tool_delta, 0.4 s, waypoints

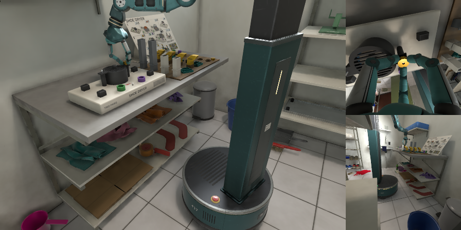R -229 272 984, 21 98 5, 95 -21 25, 21, tips 0 -19 151, 16 9 151, -17 10 152. Base. Camera 1199, -1 50 86, 100 2 0

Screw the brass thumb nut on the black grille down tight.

R501500499500500500502t500498500i501500500m499500500 B500500500
